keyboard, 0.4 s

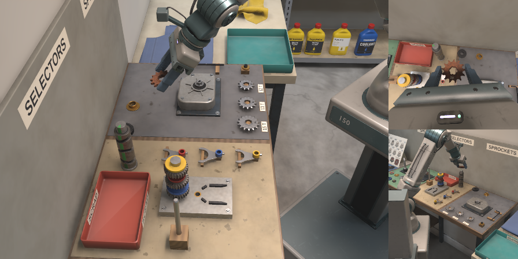R -92 570 760, -59 81 0, -11 -8 99, 57. Base. Camera 809, -2 70 71, 100 2 0

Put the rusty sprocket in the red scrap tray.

> a39 f24 s88 k1 q1 l4 x10
